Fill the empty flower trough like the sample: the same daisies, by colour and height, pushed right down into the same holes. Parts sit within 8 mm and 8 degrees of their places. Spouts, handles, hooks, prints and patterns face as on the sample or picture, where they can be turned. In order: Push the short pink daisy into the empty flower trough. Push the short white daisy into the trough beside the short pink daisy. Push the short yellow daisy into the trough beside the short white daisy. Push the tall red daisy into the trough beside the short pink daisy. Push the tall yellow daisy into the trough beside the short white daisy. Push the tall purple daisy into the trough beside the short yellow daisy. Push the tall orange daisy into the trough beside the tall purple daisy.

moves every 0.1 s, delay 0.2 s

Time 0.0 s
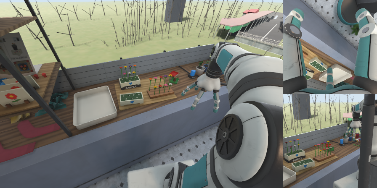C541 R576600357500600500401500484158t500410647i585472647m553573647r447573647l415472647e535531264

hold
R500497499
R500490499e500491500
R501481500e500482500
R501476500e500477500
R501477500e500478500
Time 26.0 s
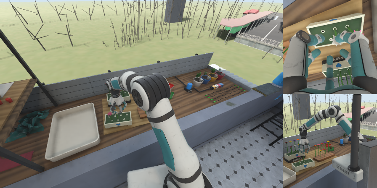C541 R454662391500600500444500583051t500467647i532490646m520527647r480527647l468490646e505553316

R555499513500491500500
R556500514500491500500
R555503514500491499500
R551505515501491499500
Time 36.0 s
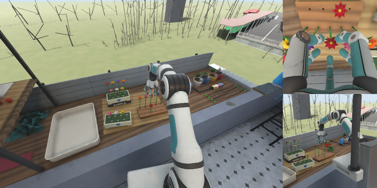C541 R520658434500600500421500561050t500467647i531490646m520526646r481527647l468489647e530565337

R500509500t500505500i496501501m497496500r503495500l506502500
R500509499t500505500r503495500
R501506499t500505500i494502500m497496500r503495500l506502500
Rt500505500i494502499m497496500r504495499l506502499
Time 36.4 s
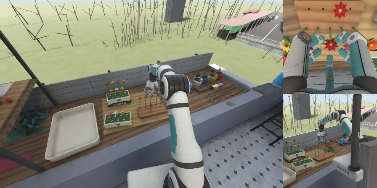C541 R519661435500600500421500561044t500470647i529490647m518524647r482524647l472491647e530566338

Rt500505500i494502499m497496500r504495499l506502499
Rt500505500i494502500m499498500r504496500l503501500
R501498499t500502499i497501499m498497499r502498499l504501499
R501493500t500504497i492503496m495493496r505494496l508503496
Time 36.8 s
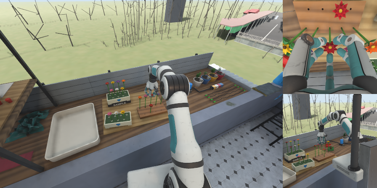C541 R519662434500600500421500561035t500475647i524492647m516521647r485520647l477492647e530566338

R501487500t500507496i488504493m492489494r507490493l513504493
R501479499t500508496m492489494r507490494l513504493
R501475496m492490494
R497475488
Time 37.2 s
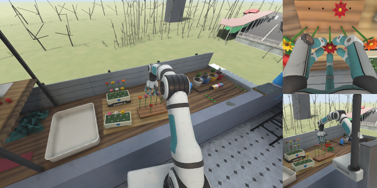C541 R519658435500600500421500561032t500476646i522492646m515520646r486518646l478493646e530566337

R490478478
R480482469r505493496
R471485465
R462489466
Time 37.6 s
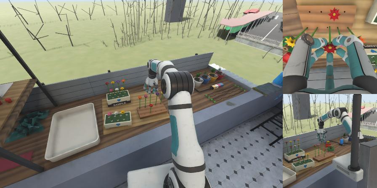C541 R516649429500600501421499561030t500477646i522493646m515520646r487517645l478493646e530559332

R455492470
R450494474499499500500
R448495478
R447496481
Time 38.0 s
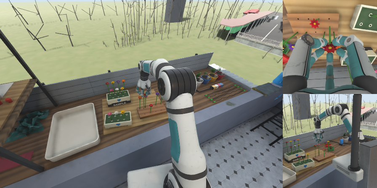C541 R499645416500600501421500561029t500477646i522493646m514520646r488517645l478493646e525550322

R447497483
R446498484
R446498486
R446498487
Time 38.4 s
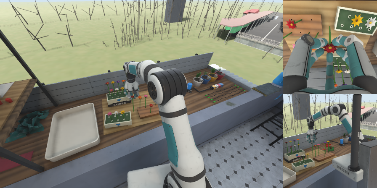C541 R476644408500600500420500560029t500477646i522493646m514520646r488517645l478493646e517550319

R446498487
R446497488
R446498488
R448499489m494489494r504494496
